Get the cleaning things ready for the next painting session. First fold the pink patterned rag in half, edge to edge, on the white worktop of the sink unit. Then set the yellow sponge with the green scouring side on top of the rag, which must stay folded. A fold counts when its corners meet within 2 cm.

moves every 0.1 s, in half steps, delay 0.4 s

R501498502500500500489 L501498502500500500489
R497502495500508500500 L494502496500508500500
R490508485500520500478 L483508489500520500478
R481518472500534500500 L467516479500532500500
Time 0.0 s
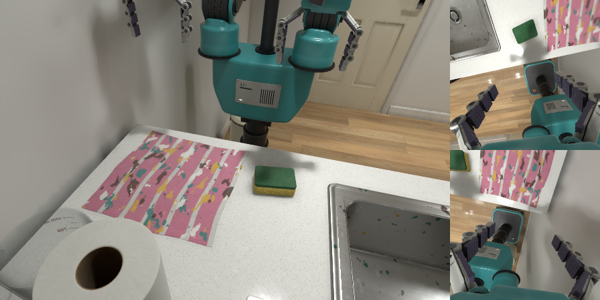C540 R460553418500600500404500527116e492466517 L543556390500600500404500527116e577467488

R475528459500542500490 L455524469500542500483
R471536452500546500500 L446530465500546500500
R469540448500548500489 L442534462500550500489
R470542450498548501500 L444536461500550500500
R470542450498550501489 L444536461498550501488
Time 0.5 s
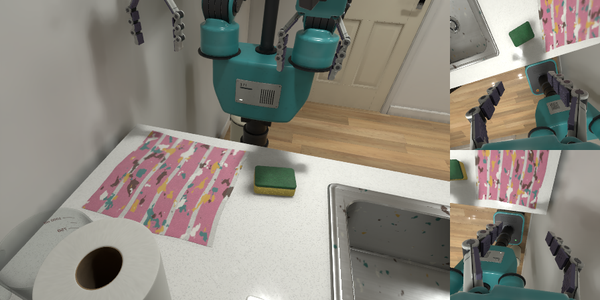C540 R458555415500600500408500538091e491467514 L539558388500600500407500538091e575467485

R469544453498550501500 L445538463498548501500
R470544455500550500489 L445540463498548501489
R473546455500548500500 L448542464500548500500
R473548455500548500489 L448544464501550502489
R476552456498548501500 L451546465501550502500
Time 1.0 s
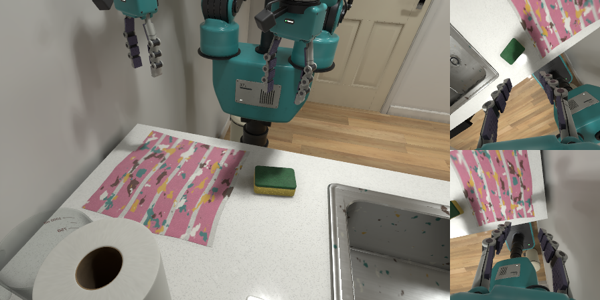C540 R452563405500600500424500565062e487469500 L529565380501600500424500565062e569470473

R476552458498550501500 L451548466499550503500
R477554460498550501500 L454550467498548501500
R476556463500548500500 L455552469498548501500
R478558466500548500500 L456554471500548500500
R479560468500548500500 L459558472500550500500
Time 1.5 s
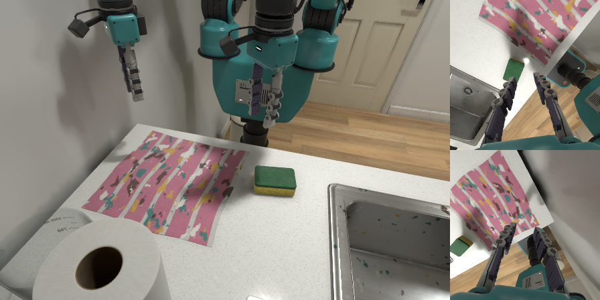C540 R445575394500600500454500589040e481474488 L516576372500600501454500589040e562476462

R482562469500550500500 L461560473500550500500
R484562472498550501500 L465562475498550501500
R486560476498548501500 L469562478498546501500
R487558480498544501500 L472560481498544501500
R491550482500540500500 L477552485500540500500
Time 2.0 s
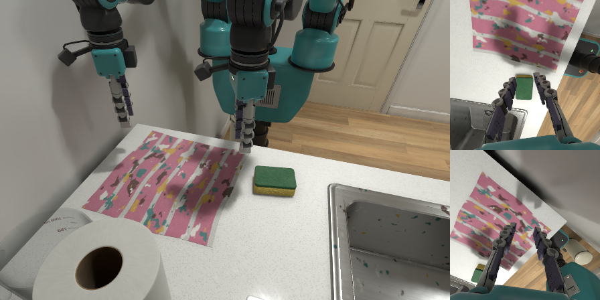C540 R440588386500600500488500599040e476480476 L507588365501600500488500599040e555483451

R494544488500538500500 L483544489500540500500
R496528493500530500500 L490530494500532500500
R499514498500520500500 L496514497
hold
R503498501
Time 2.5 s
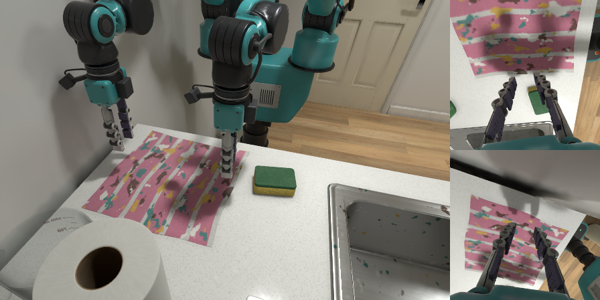C540 R437601381500600500520500598040e472488467 L500601361501600500520500598040e549492443

hold
hold
hold
hold
R504494503 L504496503
R504492503 L504494503
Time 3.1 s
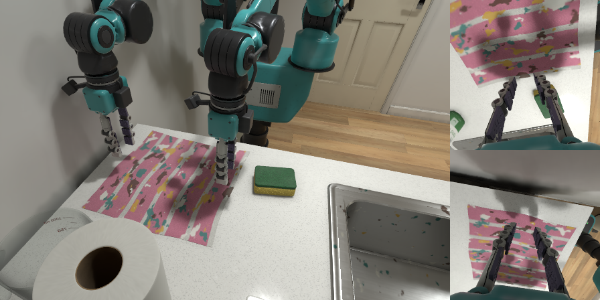C540 R436604380500600500531500595040e471490465 L499604360501600500531500595040e547494441

R504492503 L504494503
L504494503
hold
hold
R501522502 L501522502501500502500
R500546500501498502500 L500546500
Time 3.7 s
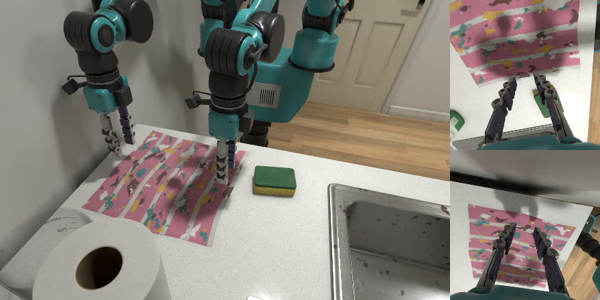C540 R437603380500600500531500595040e471490465 L499603360500600500531500595040e547494442

R499558498 L498558501
R499554498 L498554501
R500540500 L501542502
R501530502498500501490 L502530504500500500490
R501516502 L501516502
R502508499498500501480 L502508499500500500480
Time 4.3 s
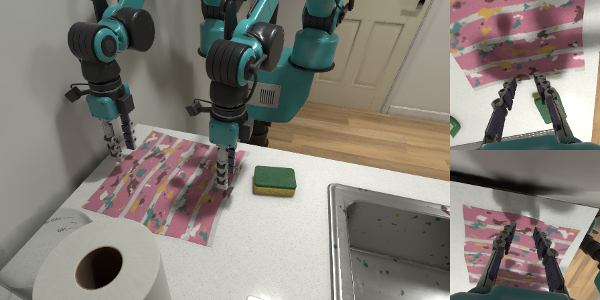C540 R436609380500600500531500595040e470493462 L499609360500600500531500595040e546497439

R501502497500500500500 L501502497
R500502496500500500490 L500502496500500500490
R500502496500500500490 L500502496
R500502496500500500494 L500502496500500500495
R500502496500500500495 L500502496498500501495
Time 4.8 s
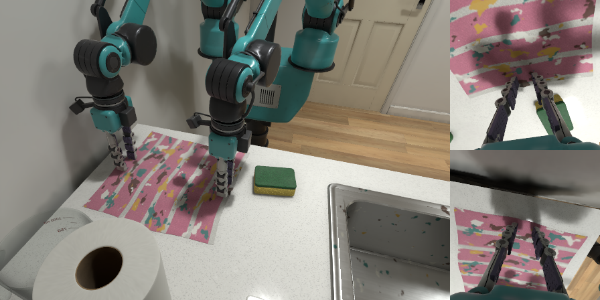C540 R436616380499600500530500595023e469496460 L499616360500600500531500595021e545500437

hold
L501502497
hold
hold
hold
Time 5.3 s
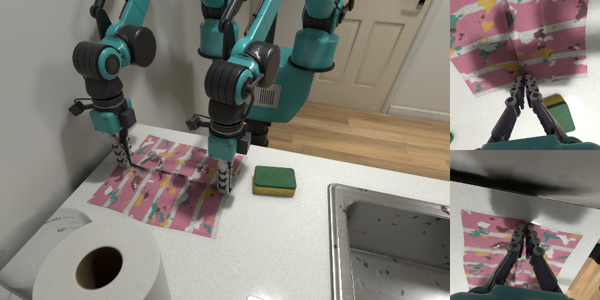C540 R436616379499600500530500595003e469497459 L499616359500600500531500595003e544501437

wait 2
R499474498 L502474499
R501444497 L502446499
R501406497 L502406499
R502378499 L502380499
R501364493 L500364491
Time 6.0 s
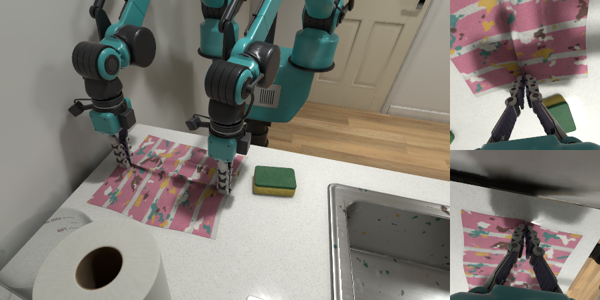C540 R436616379499600500530500595003e469497459 L499616359500600500531500595004e544501436

R495364482 L497364481
R493372468 L492372466
R488386459 L488386459
R490414458 L487414457
R491444464498500501500 L491444464
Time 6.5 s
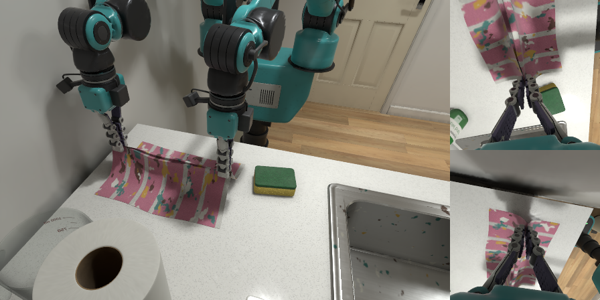C540 R436599378500600500530500595003e471489465 L498599358500600500531500595004e548494442

R497476486496500502500 L497476486498500501500
R505502509492500502500 L505500509495500503500
R514524540487500505500 L514524540488500504500
R519542564482500505500 L522542565483500506500
R527558583477500507500 L527560585477500507500
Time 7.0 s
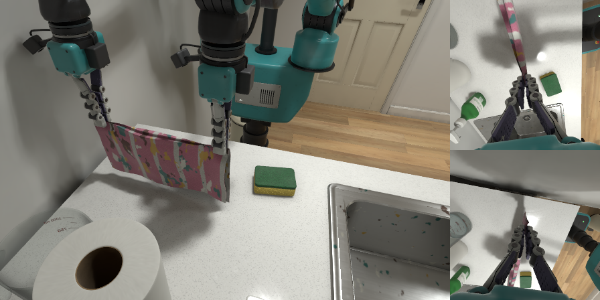C540 R433578371500600501530500595003e472488467 L496578350500600500531500595004e548493442

R529572593473500509500 L532572594473498509500
R531582596471500508500 L531582596469498509500
R531588596469500509500 L531588596469500509500
R529592593467500510500 L529592593467500510500
R528590587467500510500 L528590587469500509500
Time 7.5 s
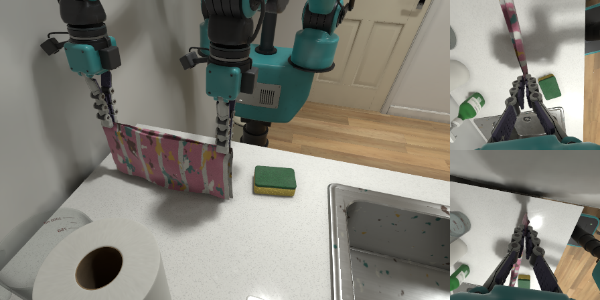C540 R436584378497600491530509595003e475482475 L498584358497600492531509595004e552486450

R526580577471500510500 L526580577471500508500
R521566568475500508500 L522566565473500509500
R516546550480500506500 L516546550479500506500
R511528535487500505523 L513528534487500505522
R509510522 L507512523
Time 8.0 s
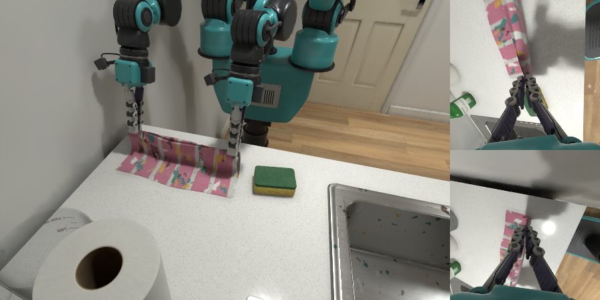C540 R442603397490594468529533590003e478476484 L504602377489594469529533590004e555478460

R505500515 L505500513498500501500
hold
R503494505500500500500 L503494505
hold
hold
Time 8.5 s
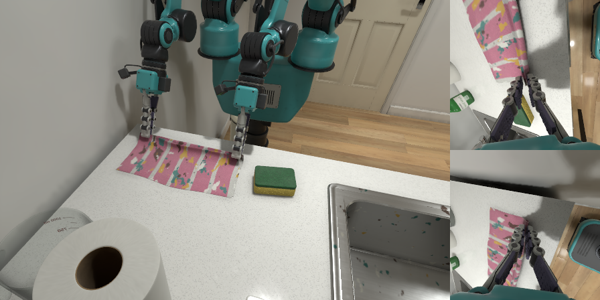C540 R445612406485588456527547584004e475478481 L507612386485588456527547584012e551480459

hold
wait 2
R505484509503494501500 L506484508502498499500
R507470519507486501500 L511470512506496499500
R513452529514474502500 L521452510513494498500
R517440538520466503518 L530442501519492497516
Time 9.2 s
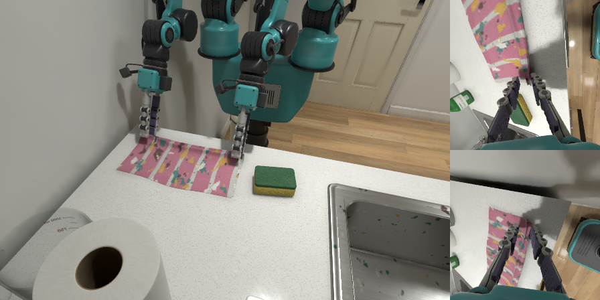C540 R445612407485588455527547584026e476478481 L508612387485588456527547584026e551480460

R518434540522460504500 L536440486522492495500
R518432540522456504535 L539446471524490494531
R520432539524456503500 L542454459522490495500
R520430539524456503518 L542462450522490495527
R520430539524456503500 L542470445522490495500
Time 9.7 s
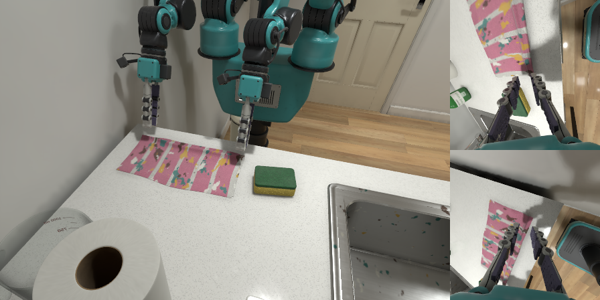C540 R446606411490591460516541590027e479473490 L510606388487591460525541588026e556476465

R522428538524454503525 L543476442522490495521
R521428537524454503500 L542486441522490495500
R521430537524456503525 L542494441522490495500
R520434535522460504500 L539506444522490495500
R518438531521462503500 L534514451520492494500
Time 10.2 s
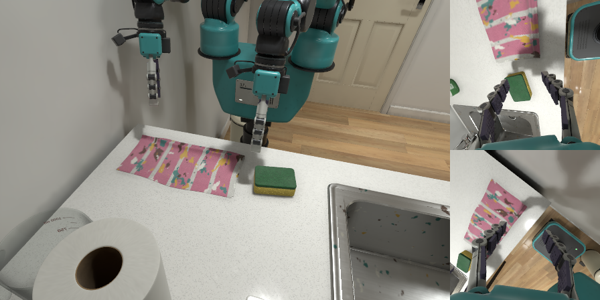C540 R451591420498597476483523596084e486468506 L519597379494597478519523595076e562474465

R515446526520464503500 L528520463520492494500
R513456520520466503500 L522522473518492495500
R507472514513476503500 L513516486
hold
R503494505
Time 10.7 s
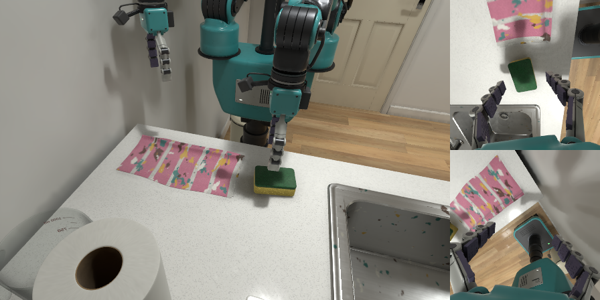C540 R455578427501600492455507589116e492467516 L527598367498600493513507599089e561480454

hold
hold
hold
hold
hold
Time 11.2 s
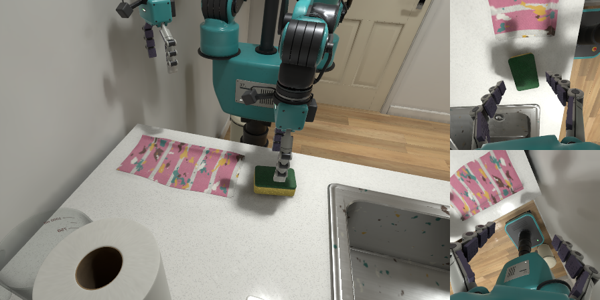C540 R456574429500600499443501582116e492466517 L529601364500600500510500599089e561484447

R499498503
L498498501
hold
hold
hold
hold
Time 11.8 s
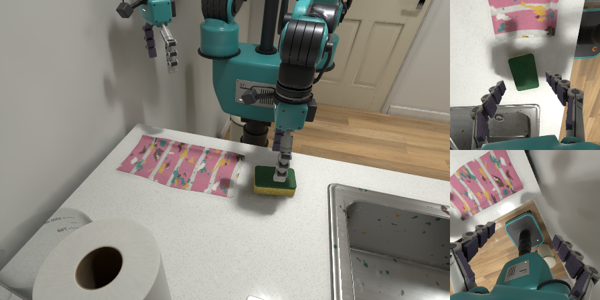C540 R456574429500600499443501582116e492466517 L529601364500600500510500599089e561484447

L504522503
L503546501500498500500
L504562500
L502558499
L503544501
L501528502
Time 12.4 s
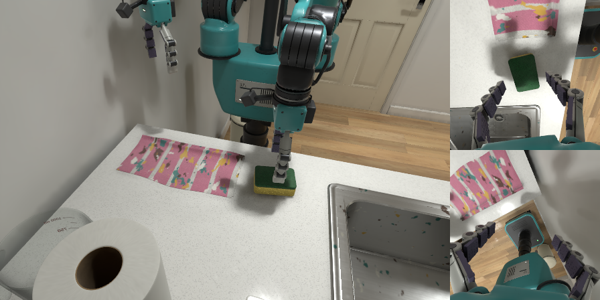C540 R456574429500600499443501582116e492466517 L528603364500600500510500599089e560485447

L502514504
hold
L501500502
L501498502500500500462
hold
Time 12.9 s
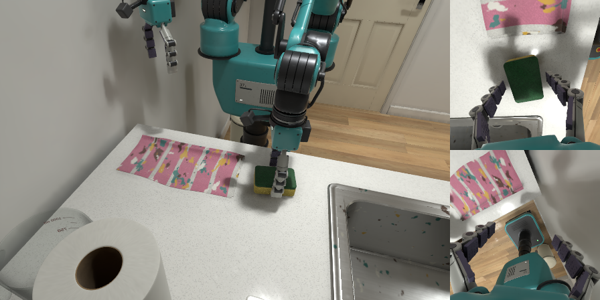C540 R456574429500600499443501582116e492466517 L529613364500600500510500600089e558490441

L501496502
hold
hold
hold
L501496502
L501484502
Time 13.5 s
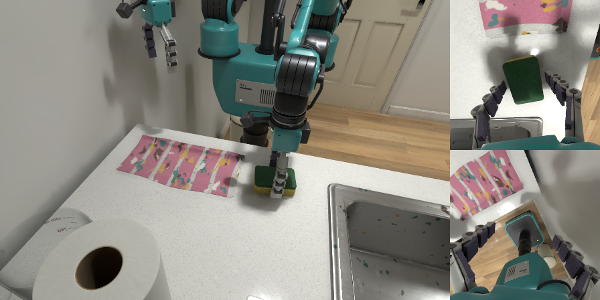C540 R456574429500600499443501582116e492466517 L529614364500600500509500600086e558490441

L499466503
L491444505
L481434507
L481446507
hold
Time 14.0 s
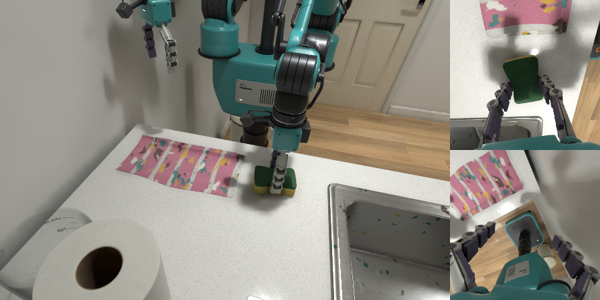C540 R456574429500600499443501582116e492466517 L529613364500600500509500600052e558490441

hold
hold
hold
hold
L479486511
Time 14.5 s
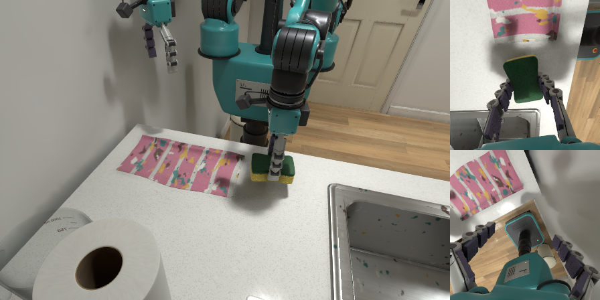C540 R456574429500600499443501582116e492466517 L526603365500600500509500600051e559486446

L453478517
L420470527
L398470534
L383474539
L377482540
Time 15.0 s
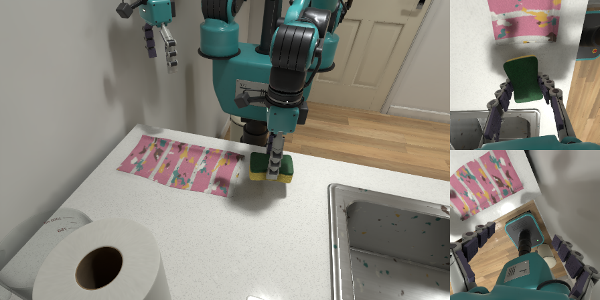C540 R456574429500600499443501582116e492466517 L524602365500600500510500600051e559485446

L375490541
L375498541501500502500
L375510541
L379522539
L391538537
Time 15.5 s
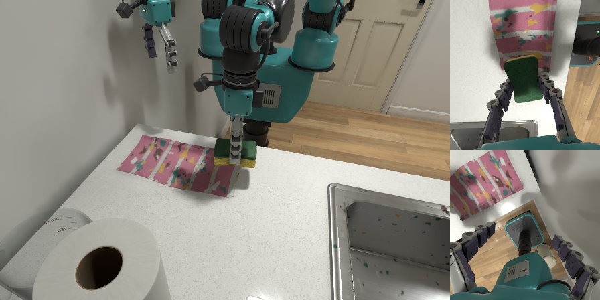C540 R456574429500600499443501582116e492466517 L505598371500600500510500600051e552485450

L408548531
L436556524
L461556515
L482544509
L493530504501500502529
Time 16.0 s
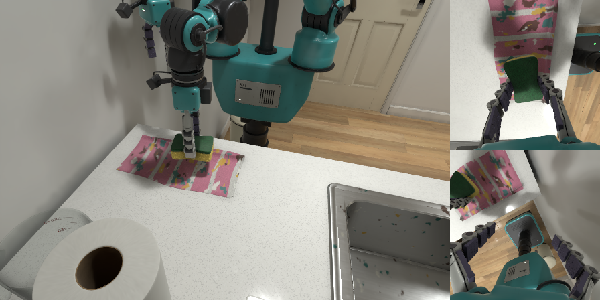C540 R455574429500600499443501582116e492466517 L477602380501600500510500600051e540491450

hold
L501502502
hold
hold
hold
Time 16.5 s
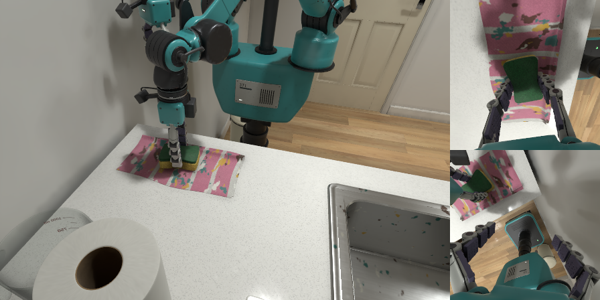C540 R455574429500600499443501582116e492466517 L470612383500600500509500600051e533498448

hold
hold
hold
hold
L505496502
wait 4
L503474501
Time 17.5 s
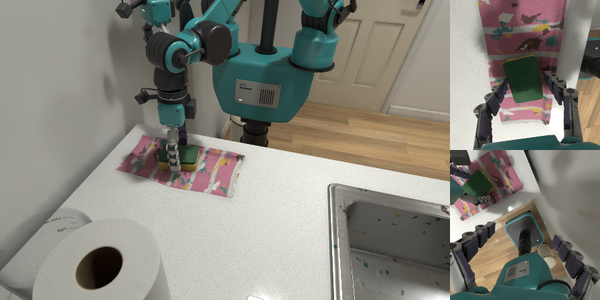C540 R455574429500600499443501582116e492466517 L470612383500600501509499600081e533498448

L505450502500500500511
L516418505
L527400509500500500523
L543390514
L556392517500500500514
L572400522
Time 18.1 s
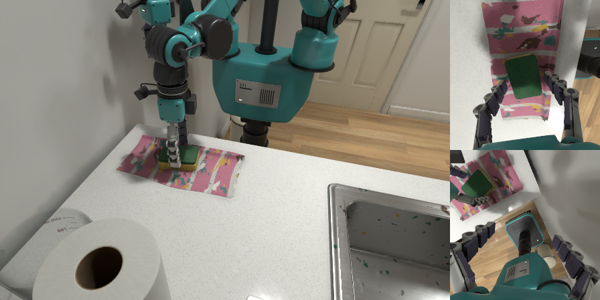C540 R455574429500600499443501582116e492466517 L471608383500600501509499600088e534497449

L582410524
L582428524
L572446522
L548468516
hold
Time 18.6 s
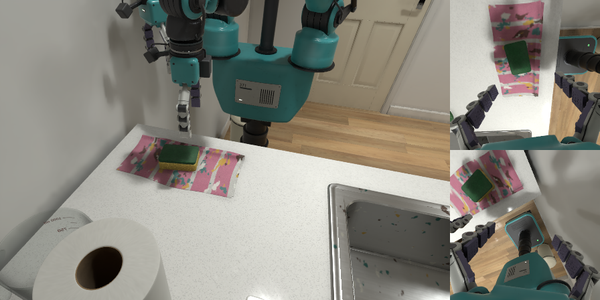C540 R455574429500600499443501582116e492466517 L480587385500600501510499600116e544485457

hold
L503496501
hold
hold
hold
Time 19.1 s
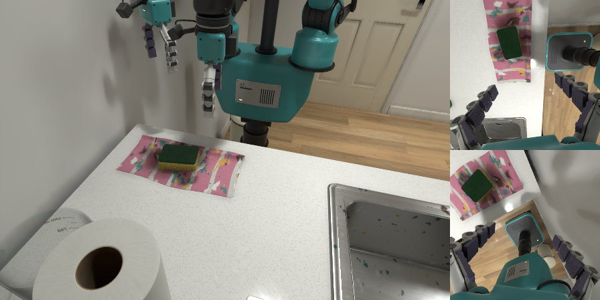C540 R456574429500600499443501582116e492466517 L491579388500600501510499600116e553477464

hold
hold
hold
hold
hold
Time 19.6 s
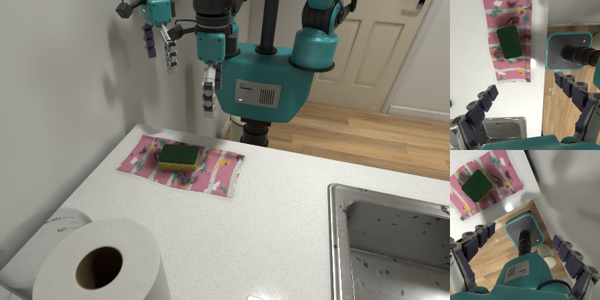C540 R456574429500600499443501582116e492466517 L491579388500600501510499600116e553477464

hold
hold
hold
hold
hold
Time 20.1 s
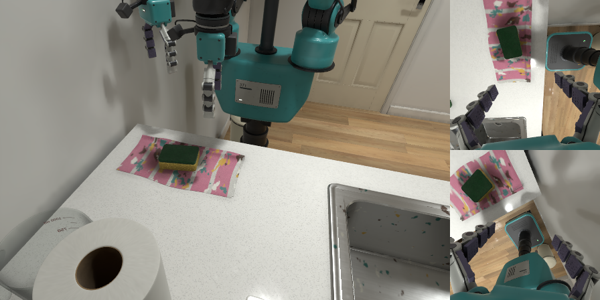C540 R456574429500600499443501582116e492466517 L491579388500600501510499600116e553477464

done
